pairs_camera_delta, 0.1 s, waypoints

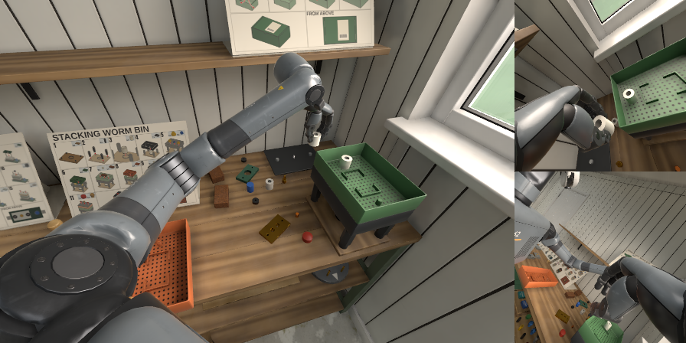R 332 74 178, -44 36 82, -63 -78 0, 24, tips 16 26 124, 25 67 124, 6 67 125, -13 40 66. L 177 -108 639, 1 75 66, -83 38 -42, 22, tips 17 -27 123, 25 -66 124, 6 -65 125, -14 -43 56. Base. Head 30 42. Camera 614, 0 -74 -67

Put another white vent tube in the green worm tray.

R: position x=+0 y=+0 z=+0 rotation rx=-0.4 ry=-0.3 rz=+0.2 grip=+1 thumb thumb_x=+0 thumb_y=-1 thumb_z=+0 index index_x=+0 index_y=+1 index_z=+0 middle middle_x=+0 middle_y=+0 middle_z=+0 ring ring_x=+0 ring_y=+0 ring_z=+0 | L: position x=+17 y=+17 z=-17 rotation rx=-0.2 ry=+1.9 rz=+2.0 grip=-15 thumb thumb_x=+2 thumb_y=-20 thumb_z=-6 index index_x=-1 index_y=+11 index_z=-3 middle middle_x=+0 middle_y=+11 middle_z=-4 ring ring_x=+0 ring_y=+0 ring_z=+0 | base forward=+0 left=+0 turn_left=+0.0 | head pan=-0.6 tilt=+0.1
